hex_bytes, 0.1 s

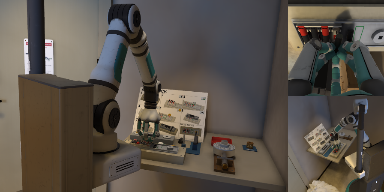R 39 441 1224, -3 99 -13, 37 -11 -92, 8, tips 0 -16 144, 16 1 144, 6 8 141, -6 8 141, -9 -4 141. Base. Camera 528, 1 19 98, 100 -5 0

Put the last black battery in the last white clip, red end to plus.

8047FF801800800800F078007D480B8407F581C8258318197DB82681A7D37F481A800800800
